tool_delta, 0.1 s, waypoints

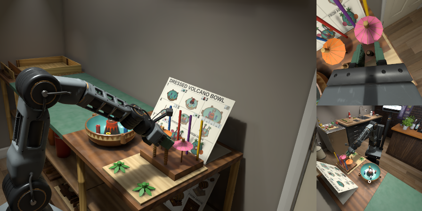R 66 525 935, 73 64 24, 31 0 -95, 28. Base. Camera 668, 2 37 93, 100 -6 0

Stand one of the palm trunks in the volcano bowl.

R500499501501500499500 B501500499
